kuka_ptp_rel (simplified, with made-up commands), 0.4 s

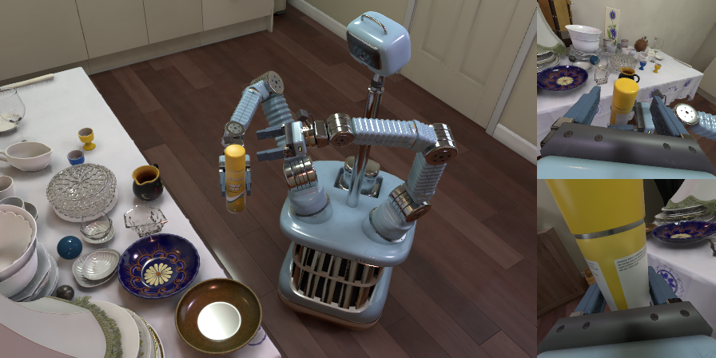R joints -27 -39 -34 130 34 22 102, 418 -314 816, 89 41 -18, 42 -91 0, 65. L joints -42 17 21 84 0 24 165, 375 -253 977, 35 -90 -26, -93 -36 0, 85. Torso joints 183. Camera 1410 99 1855, -70 -22 -68, -33 94 4

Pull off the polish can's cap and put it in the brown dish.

R: PTP_REL {A1 -0.10, A2 -0.06, A3 -0.09, A4 0.13, A5 0.00, A6 -0.12, A7 -0.10}
R: GRIP(54.6)
L: PTP_REL {A1 -9.85, A2 7.10, A3 -11.45, A4 -5.21, A5 7.04, A6 -2.43, A7 -5.46}
SET_torso({t1 0.8})
